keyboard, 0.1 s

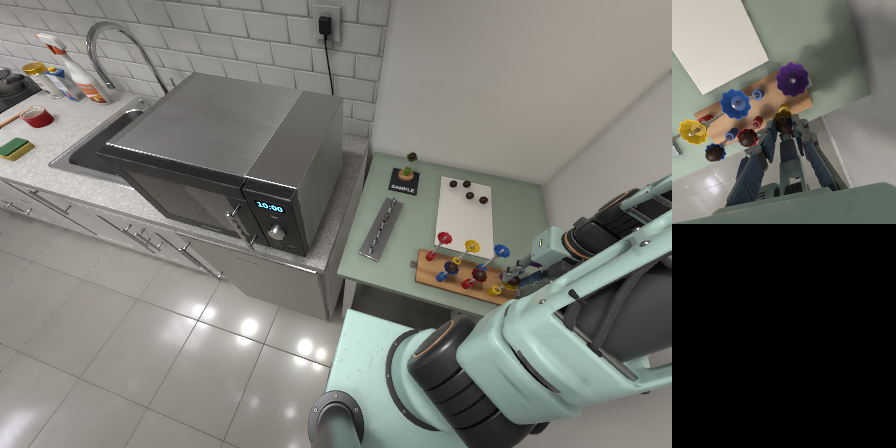R 462 585 204, 0 100 0, 89 0 -46, 27. Camera 723, 0 85 53, 100 0 0

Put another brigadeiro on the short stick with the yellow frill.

> f4 x2
